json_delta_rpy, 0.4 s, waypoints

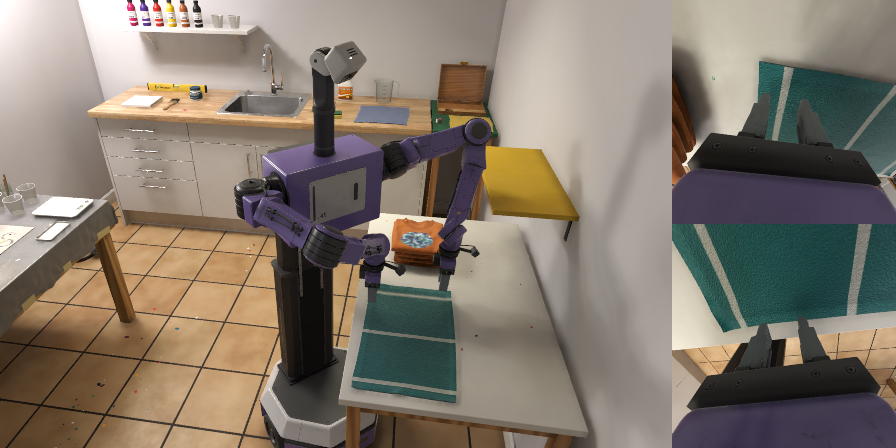R 209 88 72, -6 6 -100, 75 -66 -9, 39. L 295 328 72, 1 -4 -100, 74 -67 4, 39. Base. Camera 1148 -656 1094, -72 45 -53, 54 84 0

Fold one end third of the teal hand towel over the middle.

{"right": {"position": {"x": 0.0, "y": 0.1, "z": 0.7}, "rotation": {"roll": 0.1, "pitch": 0.0, "yaw": 0.0}}, "left": {"position": {"x": -3.0, "y": 27.0, "z": -2.2}, "rotation": {"roll": 1.2, "pitch": -0.6, "yaw": 0.8}}}
